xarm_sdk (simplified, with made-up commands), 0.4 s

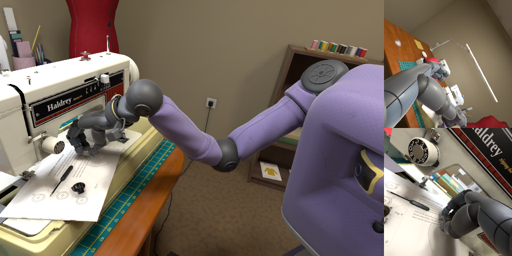R 651 -415 123, 13 -14 -98, 69 -70 19, 10, tips 17 28 105, 26 54 106, 7 54 106. L 514 90 486, 5 -98 17, -98 -1 22, 83, tips 17 11 104, 26 -92 107, 7 -92 107. Camera 683 62 447, -47 -74 -47, -87 47 14
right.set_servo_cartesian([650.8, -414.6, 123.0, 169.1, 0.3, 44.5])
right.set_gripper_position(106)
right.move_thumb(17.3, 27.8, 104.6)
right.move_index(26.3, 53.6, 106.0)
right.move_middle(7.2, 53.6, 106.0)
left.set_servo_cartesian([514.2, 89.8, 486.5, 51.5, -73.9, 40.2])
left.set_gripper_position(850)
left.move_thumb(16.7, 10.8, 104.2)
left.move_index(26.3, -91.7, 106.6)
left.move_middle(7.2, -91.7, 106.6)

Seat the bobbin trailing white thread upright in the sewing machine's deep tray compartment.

right.set_servo_cartesian([577.2, -408.6, 137.2, 156.3, 0.3, 42.6])
right.set_gripper_position(0)
right.move_thumb(17.7, 31.5, 103.6)
right.move_index(26.3, 50.5, 104.8)
right.move_middle(7.2, 52.5, 105.8)
left.set_servo_cartesian([514.4, 89.9, 486.4, 51.3, -73.9, 40.3])
